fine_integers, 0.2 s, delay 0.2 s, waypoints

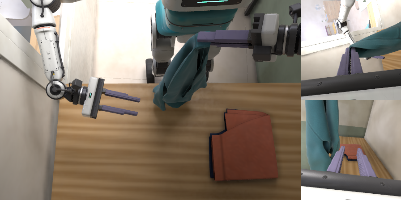R 466 -278 321, 22 95 -21, 97 -23 0, 37. L 371 -90 602, -29 -86 -41, 13 39 -91, 3. Base. Camera 673 -240 1193, -25 2 -97, 6 100 0
46639,-27817,32079,-15476,-12214,-12503,3653,37106,-8981,60214,-4021,-24676,15888,331,0,0,0

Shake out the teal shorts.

46614,-27822,32116,-15451,-12248,-12475,3653,37794,-9050,61729,-86,-26982,13951,317,2,3,2
